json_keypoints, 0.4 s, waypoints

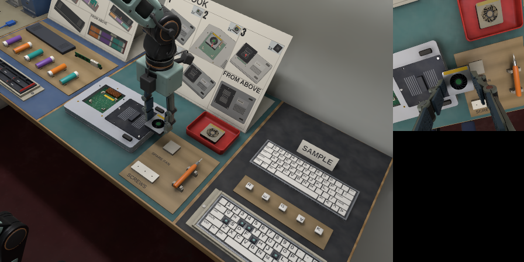R 514 -180 86, 0 0 -100, 0 -100 0, 53. Base. Camera 21 -596 739, 59 35 -73, 59 -80 9
{"arm": {"points": [514.4, -179.9, 205.7, 513.9, -143.6, 85.6, 514.2, -216.7, 85.8]}, "base": [0.0, 0.0, 0.000]}

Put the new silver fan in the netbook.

{"arm": {"points": [515.6, -14.2, 205.6, 513.7, 19.9, 85.8, 515.8, -47.3, 85.5]}, "base": [-0.1, 0.1, 0.000]}
